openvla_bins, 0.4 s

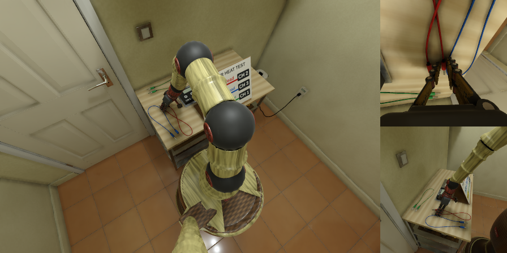R -180 -130 1107, -41 35 85, -63 56 -53, 19. Base. Camera 957, 0 -45 -89

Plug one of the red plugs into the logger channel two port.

128 128 128 128 128 128 37 128 128 128
